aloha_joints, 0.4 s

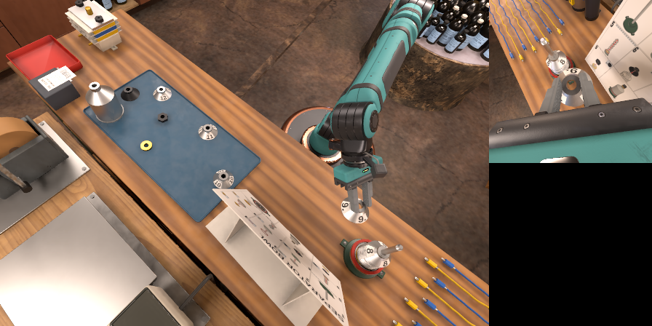R joints -26 -7 98 39 67 114, 548 382 257, 8 69 -72, 99 -12 0, 30. Base. Camera 961 377 874, -31 -35 -88, -84 53 8
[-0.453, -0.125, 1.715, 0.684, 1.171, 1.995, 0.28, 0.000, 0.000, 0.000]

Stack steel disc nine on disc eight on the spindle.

[-0.655, -0.074, 1.644, 0.619, 1.058, 2.170, 0.00, 0.000, 0.000, 0.000]
